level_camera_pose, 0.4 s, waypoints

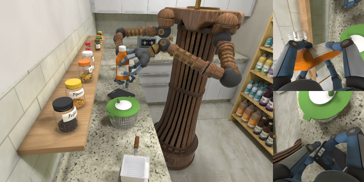R -64 641 1166, 20 86 -46, -61 48 63, 15, tips 0 0 179, 34 0 132, 0 34 133, -34 0 132. L -70 387 962, -86 50 -4, 32 61 73, 73, tips 0 47 178, 42 1 178, -3 -45 178, -42 0 178. Camera 1738, 2 51 86, 100 -3 0
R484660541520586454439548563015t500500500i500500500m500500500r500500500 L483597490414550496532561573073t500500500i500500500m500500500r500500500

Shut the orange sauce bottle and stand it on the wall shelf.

R484660541520587454439547563014 L466575519413550502537562570058t498481493i473495488m509526490r529503487
